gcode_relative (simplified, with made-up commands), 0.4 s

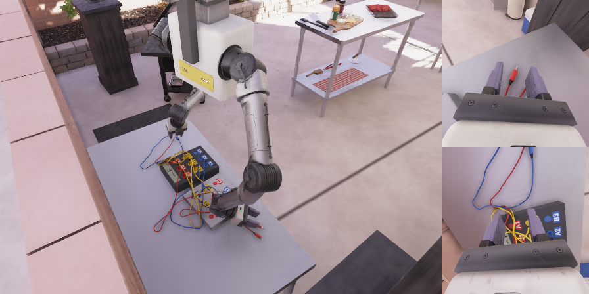R 133 -148 178, -3 -36 -93, -94 32 -10, 44. L 169 423 55, -54 71 -46, 80 61 0, 44. Base. Camera 768 846 1163, -50 -53 -68, -71 70 -2

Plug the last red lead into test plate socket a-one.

T1 G91 G1 X-41.8 Y-49.6 Z-2.8 A-14.6 B4.3 C7.1 S44.1
